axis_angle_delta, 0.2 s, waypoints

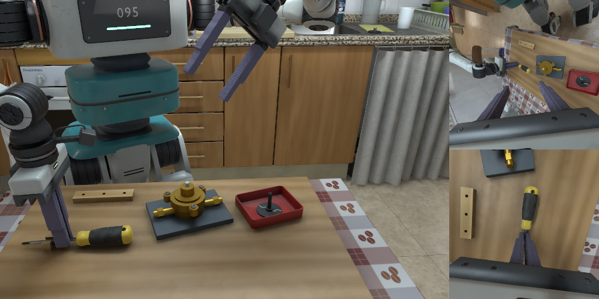R 397 -236 33, 2 5 -100, 90 -43 -1, 5. L 435 53 298, 1 -64 -77, -1 77 -64, 80. Base. Camera 1007 -244 484, -77 45 -45, 50 87 0

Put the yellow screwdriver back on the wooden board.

right position: 0.0 0.0 -0.4; rotation: 0.61 -0.78 0.17 0.1; gripper: 0.0
left position: 0.0 0.0 0.0
base: 0.0 0.0 0.0
